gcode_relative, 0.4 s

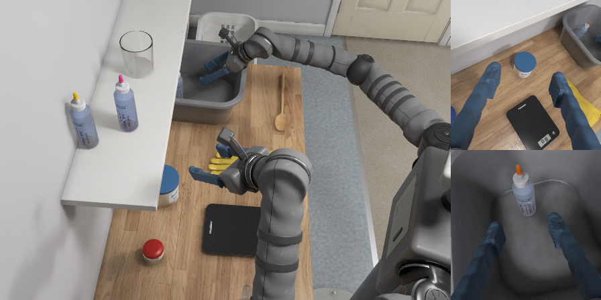R 797 -378 172, 70 10 -70, 15 -99 0, 58. L 569 177 488, 68 -34 -65, -40 -92 7, 66. Camera 368 724 1317, 18 -57 -80, -93 -36 5

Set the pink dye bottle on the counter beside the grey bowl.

T1 G91 G1 X-0.5 Y-0.3 Z0.2 A0.2 B0.2 C0.4 S66.0
T2 G91 G1 X82.0 Y-16.3 Z35.4 A1.9 B-0.4 C6.9 S65.7
